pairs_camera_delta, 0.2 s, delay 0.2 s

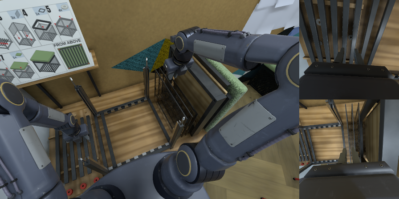R 109 -111 647, -8 36 93, 93 -32 21, 16. L -375 227 785, 1 58 82, 93 -31 21, 30. Base. Camera 881, 0 -58 -82

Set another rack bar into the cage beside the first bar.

R: position x=+0 y=+0 z=+0 rotation rx=-0.1 ry=+0.1 rz=+0.0 | L: position x=-96 y=+25 z=-17 rotation rx=+0.0 ry=-0.2 rz=+0.1 | base forward=+0 left=+0 turn_left=+0.0
